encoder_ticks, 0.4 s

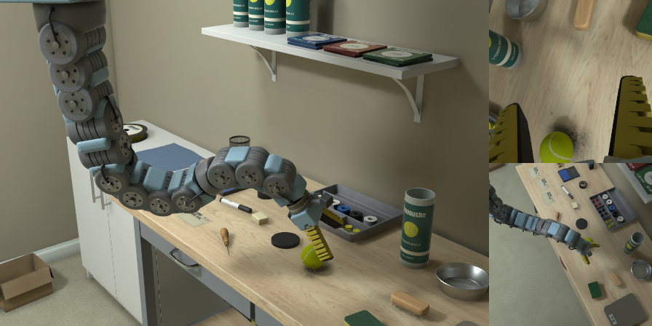R joints 4 4 -10 29 -10 -30 -173, 713 37 138, 61 10 -79, -20 -94 -27, 92. Torso joints 524. Base. Camera 698 -1344 887, -14 92 -36, 99 14 -1
2093,2096,1938,2377,1939,1703,85,92,524,0,0,2048

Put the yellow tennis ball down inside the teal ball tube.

1957,2044,2069,2400,2072,1757,137,92,525,0,0,2048
